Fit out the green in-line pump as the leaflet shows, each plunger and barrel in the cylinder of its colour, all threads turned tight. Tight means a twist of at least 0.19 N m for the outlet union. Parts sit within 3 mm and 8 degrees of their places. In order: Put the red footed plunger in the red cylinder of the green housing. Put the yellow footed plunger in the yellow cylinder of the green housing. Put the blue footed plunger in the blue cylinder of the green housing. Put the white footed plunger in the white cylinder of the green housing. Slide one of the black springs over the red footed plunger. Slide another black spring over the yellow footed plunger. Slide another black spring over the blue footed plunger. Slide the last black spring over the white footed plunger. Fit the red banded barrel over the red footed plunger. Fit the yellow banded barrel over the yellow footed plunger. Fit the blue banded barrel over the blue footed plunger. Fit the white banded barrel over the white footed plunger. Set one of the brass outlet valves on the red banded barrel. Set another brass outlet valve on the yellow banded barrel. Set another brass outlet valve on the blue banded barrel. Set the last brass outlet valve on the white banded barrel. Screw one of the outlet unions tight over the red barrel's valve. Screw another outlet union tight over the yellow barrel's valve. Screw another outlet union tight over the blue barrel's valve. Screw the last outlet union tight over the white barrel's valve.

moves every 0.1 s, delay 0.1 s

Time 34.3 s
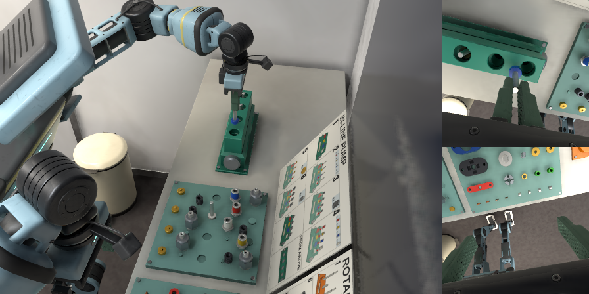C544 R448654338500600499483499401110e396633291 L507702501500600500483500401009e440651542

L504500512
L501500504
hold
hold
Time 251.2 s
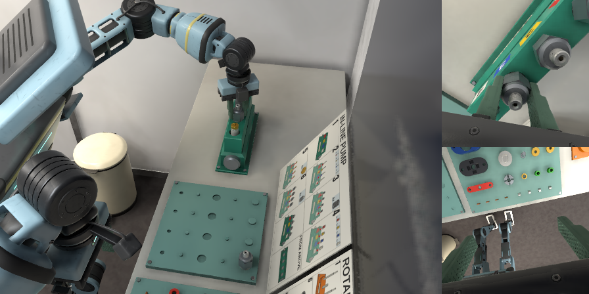C544 R448654338500600499483499401110e396633291 L509717511499600502597500523033e440649542

L499501500500551501500
L499501500500555501500
L499501500500556501500e499501501
L499501500501557502500
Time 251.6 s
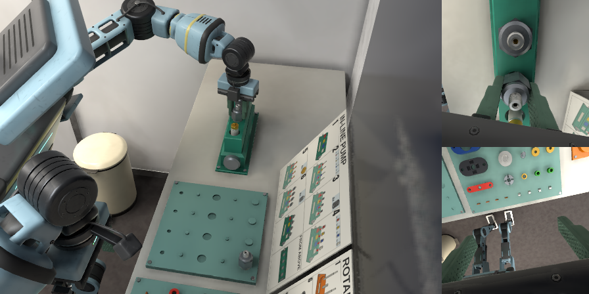C544 R448654338500600499483499401110e396633291 L509718511500600502587501451033e439651543

L499501500501557502500
L499501500501557502500e500503500
L499501500501557502500
L498501501502556502500e501501499
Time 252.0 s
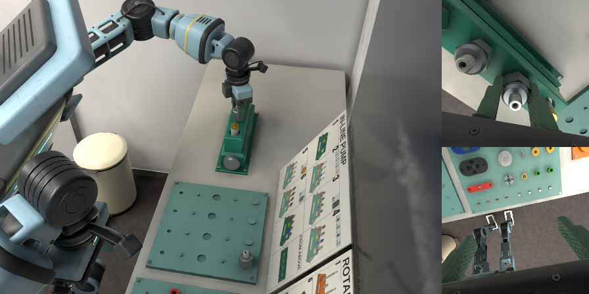C544 R448654338500600499483499401110e396633291 L509718511501600501532501405033e439651543

L498501501502556502500
L498501501502557501500e501499499
L499501501502557501500
L499501501502556501500
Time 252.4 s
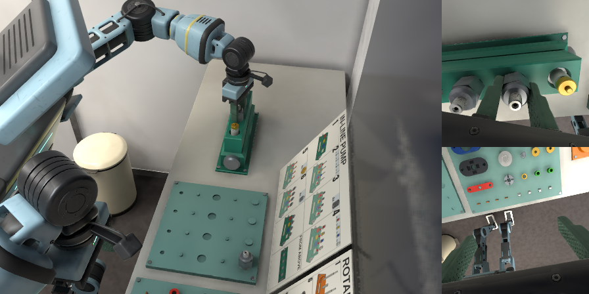C544 R448654338500600499483499401110e396633291 L509718510500600500442500419033e439652543

L499501501502556501500
L499501502502556501500e502500498
L499501502502556500500
L499501502502556500500
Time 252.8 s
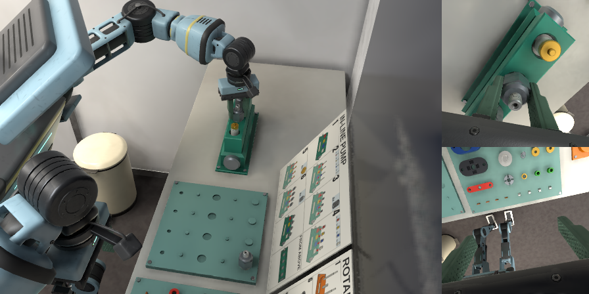C544 R448654338500600499483499401110e396633291 L509718510499600500401499488033e439653543

L499501502502556500500e501500499
L499501502502556500500
L500501502502557500500
L500501502502557500500e499501499
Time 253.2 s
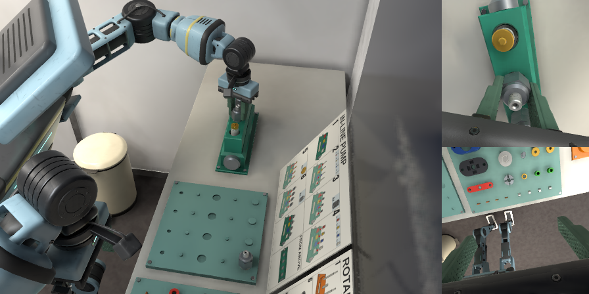C544 R448654338500600499483499401110e396633291 L509718510499600500424499565033e439654544

L500501502502556500500
L500501501502553500500
L500501501501548500500e500501499
L500501501501535500500
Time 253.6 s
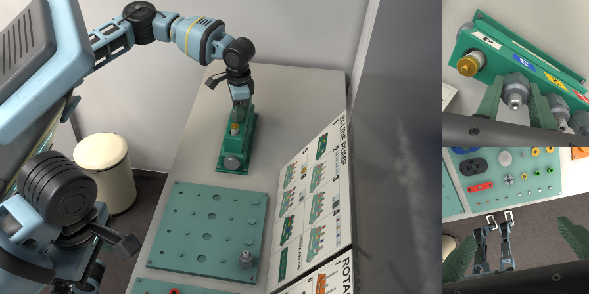C544 R448654338500600499483499401110e396633291 L508718510499600501486499599033e439655544

L500501501501517499500
hold
hold
L500500501501500499513
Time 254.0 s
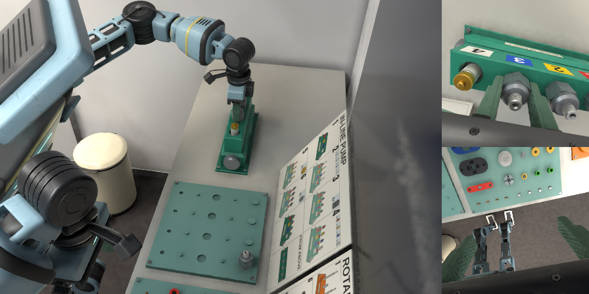C544 R448654338500600499483499401110e396633291 L508718510499600501518499598033e439655544

hold
L500500500501499499500
hold
L501500500500497500500
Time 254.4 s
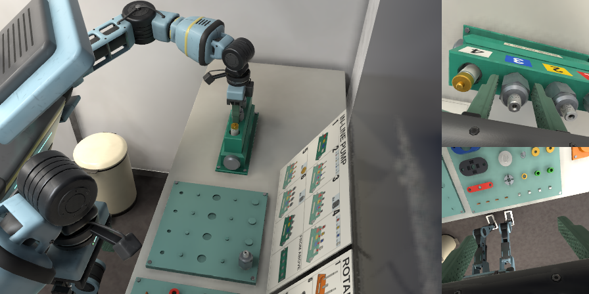C544 R448654338500600499483499401110e396633291 L508718511499600502518498598046e439655544

L501500500500482500500
L500500500500465500500e500498500
L500500500500453499500
Re500501500 L500500500500447499500e500496499
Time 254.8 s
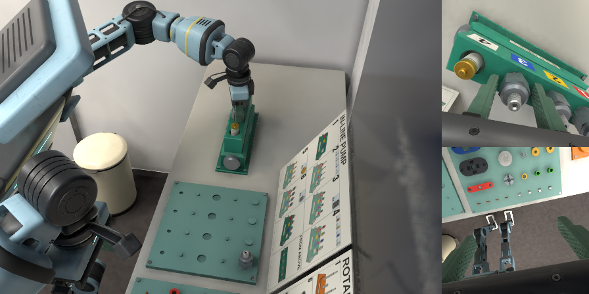C544 R448654338500600499483499401110e396633291 L508718511499600502483498599046e439655544

L500501500500444500500
L500499500500444499500
L500499500500444499500e499498500
L500500500500444500500
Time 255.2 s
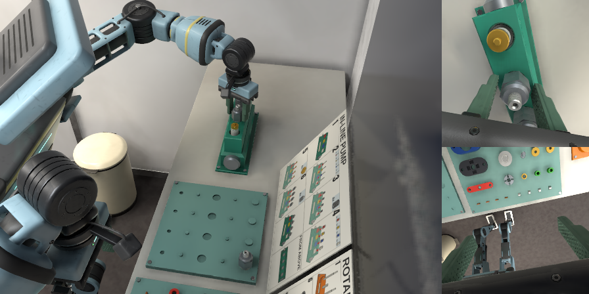C544 R448654338500600499483499401110e396633291 L508718511500600502416499555046e439654544

L500500500500444500500
L500501500500444499500e500497499
L500500500500444499500
L500499500500444499500
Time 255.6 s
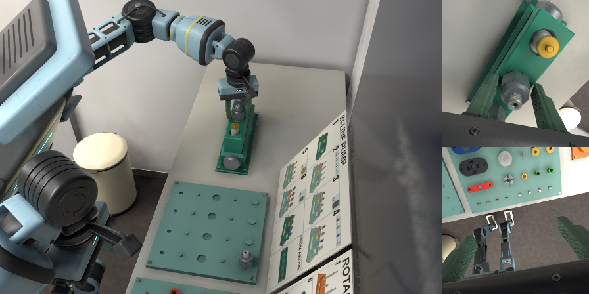C544 R448654338500600499483499401110e396633291 L509718511500600502403500474046e439653543

L500501500500444499500e500497499
L500500500499444499500
L500499500499444499500
L500500500500444500500e501497498
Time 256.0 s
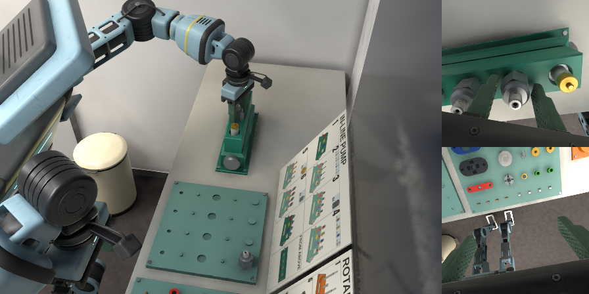C544 R448654338500600499483499401110e396633291 L509718511500600502454501411046e439652543

L500500500500444500500
L500500500500444499500
L500500500500444499500e500496499
L500500500500444499500
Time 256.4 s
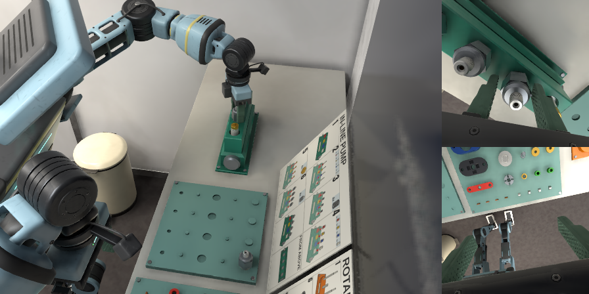C544 R448654338500600499483499401110e396633291 L508718511499600502535502406046e439652543

L500500499499444499500
L500501500499444499500e501498499
L500500500500444499500
L500499500500445499500
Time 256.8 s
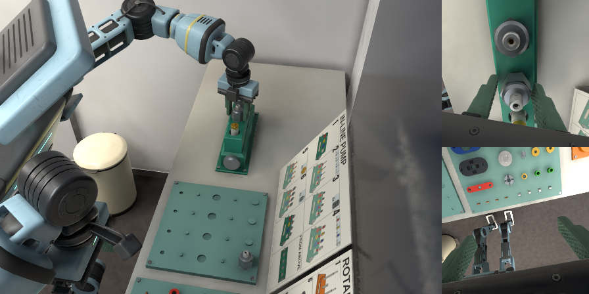C544 R448654338500600499483499401110e396633291 L509718511500600502593501463046e439650543

L500500500500449500500e500498499
L500500501500457500500
L500500500500474499500
hold
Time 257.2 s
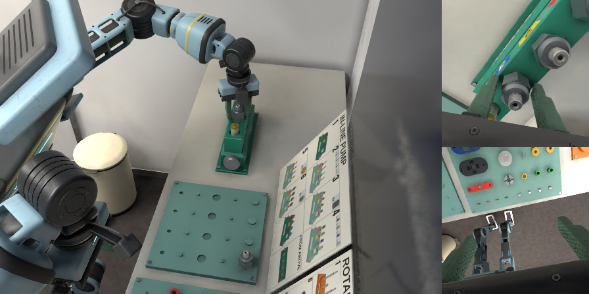C544 R448654338500600499483499401110e396633291 L509718511499600502595500531046e440649542

hold
hold
L500500500500500500460
L500500500500500500460
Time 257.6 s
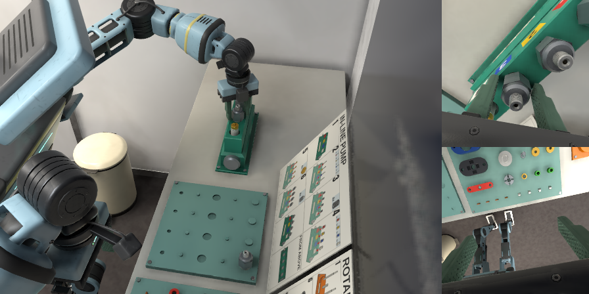C544 R448654338500600499483499401110e396633291 L508718511500600502594499533043e439649542

L500500500500500500464
hold
L500500500500509500500
L500500500500524501500e499499500
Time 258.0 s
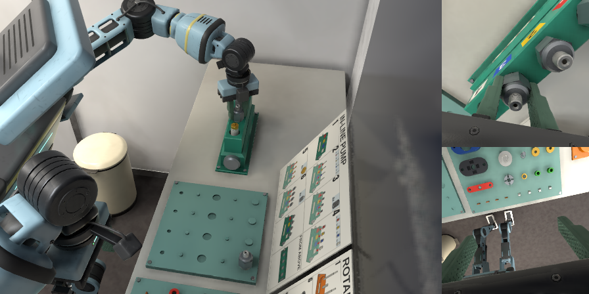C544 R448654338500600499483499401110e396633291 L509718511500600502595500532033e439649542

L500500500500539501500
L499500500500549501500
L499500500500554501500e501502500
L499500500501556501500
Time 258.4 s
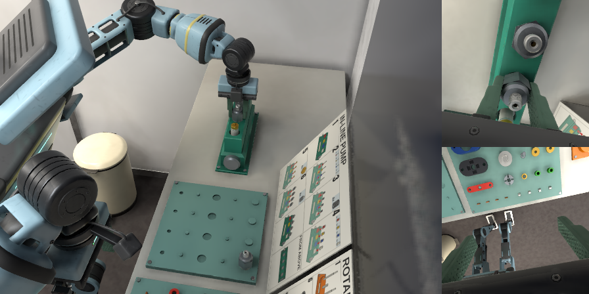C544 R448654338500600499483499401110e396633291 L509718511500600502596500472033e439650543

L499500500501556501500
L499500500501556502500e501501499
L499500500501556502500
L499500500501556502500
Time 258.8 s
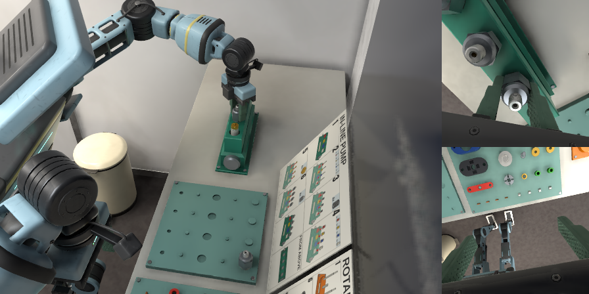C544 R448654338500600499483499401110e396633291 L509718511500600501544501410033e439651543

L498500501502556502500e502500498
L498500501502556501500
L498500501502556501500
L499500501502556501500e502500498
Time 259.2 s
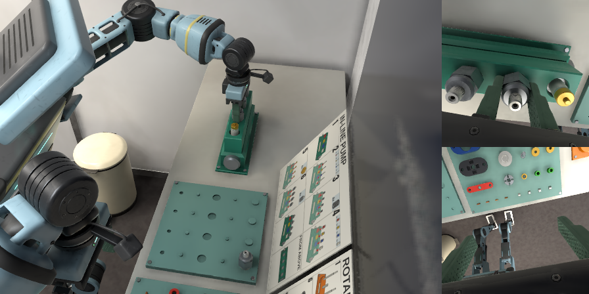C544 R448654338500600499483499401110e396633291 L509718510500600500463500407033e439652543

L499500501502556501500
L499500501502556501500
L499500502502556501500e501501499
L499500502502556500500
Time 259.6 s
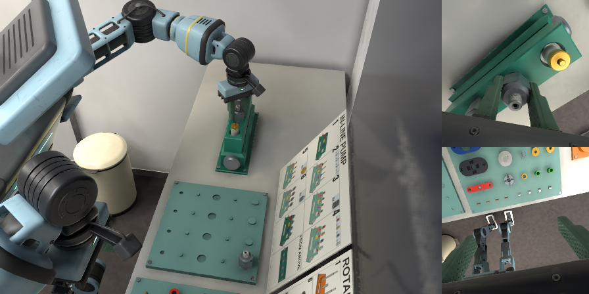C544 R448654338500600499483499401110e396633291 L509718510499600500406499465033e439653543

L499500502502556500500
L499500502502556500500e501500499
L499500502502552500500
L500500502502546500500
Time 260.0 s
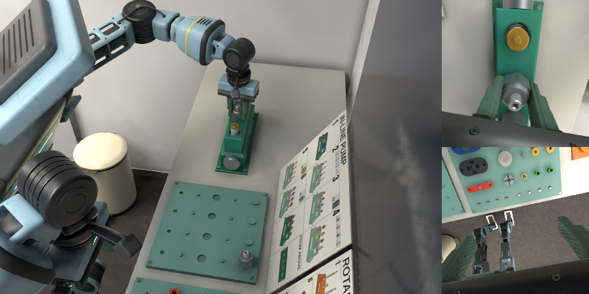C544 R448654338500600499483499401110e396633291 L509718510499600500411499545033e439654544

L500500502502538500500e499500500
L500500502502531500500
L500500501502527500500
L500500501502523500500
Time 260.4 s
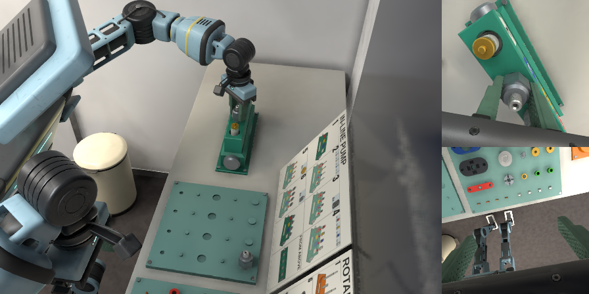C544 R448654338500600499483499401110e396633291 L508718510499600501446499584033e439654544

L500500501501520500500
L500500501501517500500
L500500501501512500500e500497500
Re502503500
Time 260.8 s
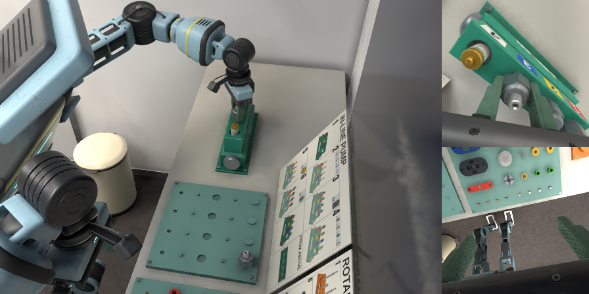C544 R448654338500600499483499401110e396633291 L509718510499600501469499595033e439655544

hold
L500500501501504500500
hold
hold
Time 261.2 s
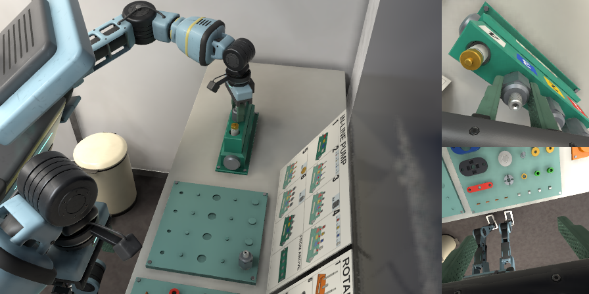C544 R448654338500600499483499401110e397633291 L509718510499600501471499596033e439655544

L500500501501503500512
hold
hold
hold
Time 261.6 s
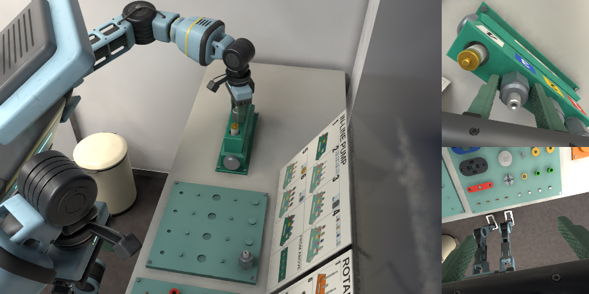C544 R448654338500600499483499401110e397633291 L509718511499600502472498596045e439655544

hold
hold
hold
L499488500
L499475498500499500503e498488499
